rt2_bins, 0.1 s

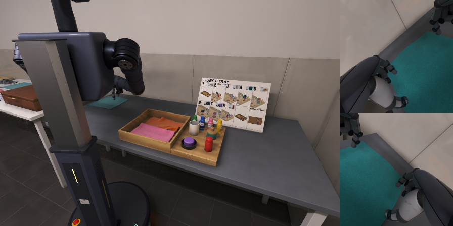R 600 81 72, 3 7 -100, 99 -12 2, 39, tips 15 9 124, 15 85 125, 6 43 74, -10 40 66, -21 39 60. L 659 253 72, -3 -8 -100, -86 52 -1, 40, tips 15 -9 124, 15 -84 126, 6 -44 75, -10 -40 66, -21 -39 60. Base. Camera -667 -462 534, 90 6 -43, 6 -100 -2

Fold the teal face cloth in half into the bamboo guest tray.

0 128 128 127 128 128 128 150 128 128 128 128 128 128 128 128 128 128 128 128 128 128 128 128 129 128 128 128 128 150 128 128 128 128 128 128 128 128 128 128 128 128 128 128 128 128 128 128
